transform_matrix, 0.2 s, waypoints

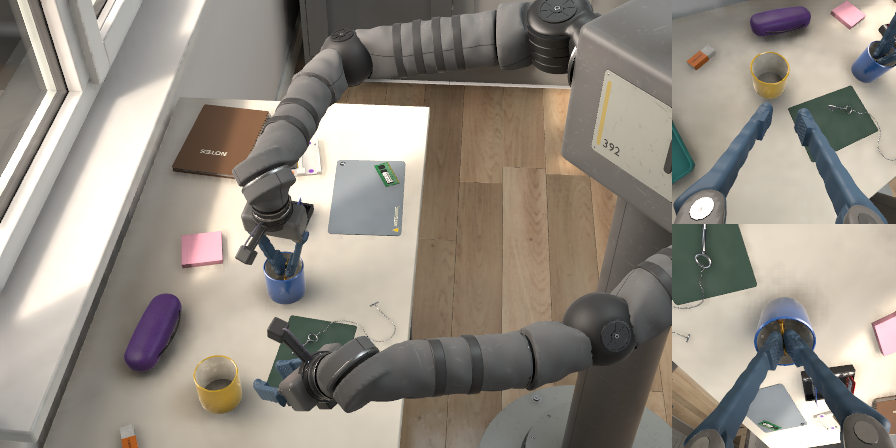R 561 -342 59, -12 -8 -99, 60 -80 0, 1. L 729 -116 116, 12 -69 -71, -99 -17 0, 30. Camera 1100 642 1289, -39 -59 -71, -80 59 -5
right matrix: 0.793 0.598 -0.116 0.561 0.592 -0.802 -0.084 -0.342 -0.143 -0.002 -0.990 0.059; gripper: 0.001
left matrix: 0.121 -0.985 0.122 0.729 -0.701 -0.172 -0.692 -0.116 0.703 -0.002 -0.711 0.116; gripper: 0.030

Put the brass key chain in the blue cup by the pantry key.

right matrix: 0.793 0.598 -0.114 0.561 0.592 -0.801 -0.082 -0.342 -0.140 -0.002 -0.990 0.055; gripper: 0.000
left matrix: 0.121 -0.985 0.123 0.729 -0.701 -0.172 -0.692 -0.116 0.703 -0.002 -0.711 0.116
